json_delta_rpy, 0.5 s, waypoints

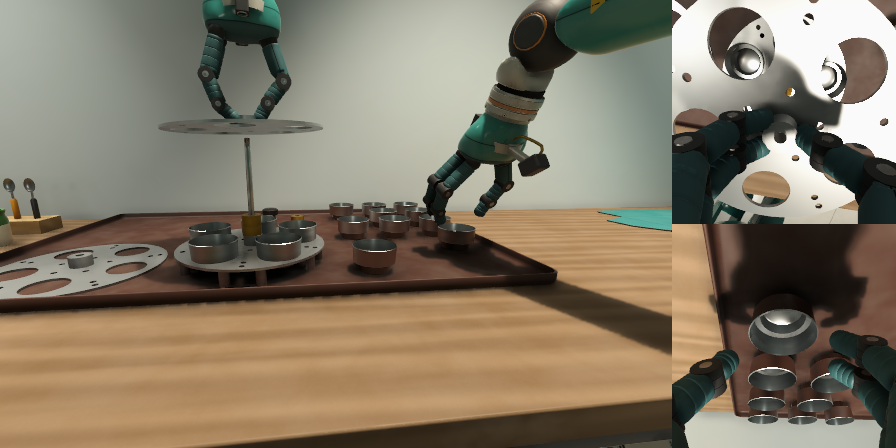R 678 86 67, 32 33 -89, -72 69 0, 66, tips 0 -42 146, 12 41 147, -12 41 147. L 492 336 201, -2 0 -100, 68 -74 -1, 15, tips 0 16 144, 12 -16 146, -12 -17 147. Base. Head 27 13. Camera 177 43 150, 87 45 -22, 46 -89 0

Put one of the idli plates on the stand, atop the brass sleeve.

{"right": {"position": {"x": 0.1, "y": -0.2, "z": -0.1}, "thumb": {"thumb_x": 0.0, "thumb_y": 0.4, "thumb_z": 0.0}, "index": {"index_x": 0.0, "index_y": 0.6, "index_z": 0.0}, "middle": {"middle_x": 0.0, "middle_y": 0.3, "middle_z": 0.0}}, "left": {"position": {"x": 0.8, "y": 0.2, "z": -49.0}, "rotation": {"roll": 1.1, "pitch": 0.8, "yaw": 1.3}, "grip": 0.00, "thumb": {"thumb_x": 0.0, "thumb_y": -23.0, "thumb_z": -11.1}, "index": {"index_x": 0.0, "index_y": 17.6, "index_z": -7.4}, "middle": {"middle_x": 0.0, "middle_y": 21.0, "middle_z": -9.0}}, "base": {"forward": -0.1, "left": -0.1, "turn_left": 0.0}, "head": {"pan": -0.1, "tilt": -0.1}}
